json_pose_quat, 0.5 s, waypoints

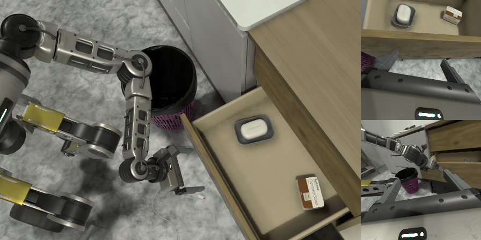R 380 -160 252, 18 98 -11, 98 -18 -1, 110. L 500 100 124, 58 38 -72, 54 -84 0, 110. Camera 688 -132 1141, -25 33 -91, 94 31 -14
{"right": {"position": [0.380, -0.160, 0.252], "rotation": [0.429, -0.574, -0.477, -0.509], "gripper": 0.110}, "left": {"position": [0.500, 0.100, 0.124], "rotation": [0.107, -0.889, -0.263, -0.359], "gripper": 0.110}}

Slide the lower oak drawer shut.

{"right": {"position": [0.380, -0.160, 0.251]}, "left": {"position": [0.523, 0.124, 0.124], "rotation": [0.106, -0.890, -0.263, -0.357]}}
